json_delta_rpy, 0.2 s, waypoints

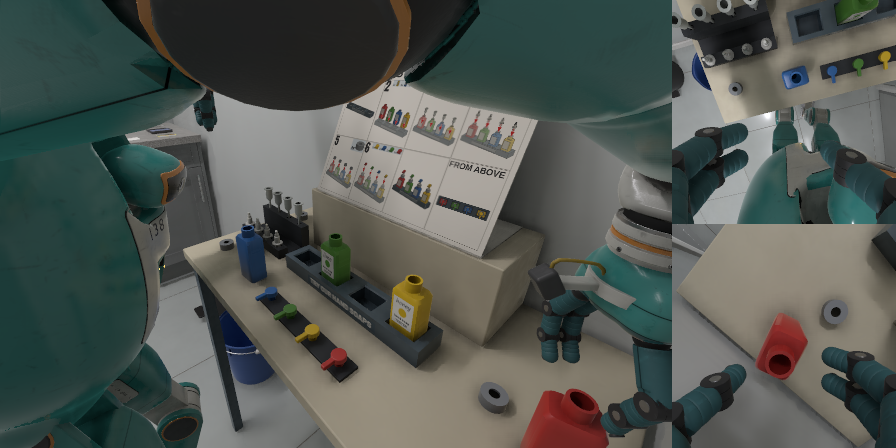R 547 -439 150, -1 -1 -100, 42 91 -1, 60, tips 0 -39 146, 12 38 147, -12 38 147. L 251 111 349, 0 0 -100, 0 -100 0, 57, tips 0 38 145, 12 -36 146, -12 -36 146. Base. Camera 237 -533 427, 35 83 -44, 92 -39 0

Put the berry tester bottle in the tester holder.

{"right": {"position": {"x": 2.2, "y": -1.8, "z": -1.9}, "rotation": {"roll": 0.1, "pitch": -0.2, "yaw": -14.2}, "grip": 0.48, "thumb": {"thumb_x": 0.0, "thumb_y": 0.4, "thumb_z": -0.1}, "index": {"index_x": 0.0, "index_y": 0.4, "index_z": 0.0}, "middle": {"middle_x": 0.0, "middle_y": -0.1, "middle_z": 0.1}}, "left": {"position": {"x": -0.4, "y": 0.0, "z": 0.3}, "rotation": {"roll": 0.0, "pitch": -0.1, "yaw": 0.0}, "grip": 0.47, "thumb": {"thumb_x": 0.0, "thumb_y": 1.0, "thumb_z": 0.2}, "index": {"index_x": 0.0, "index_y": -1.4, "index_z": 0.1}, "middle": {"middle_x": 0.0, "middle_y": -1.4, "middle_z": 0.1}}, "base": {"forward": -0.1, "left": 0.1, "turn_left": 0.0}}
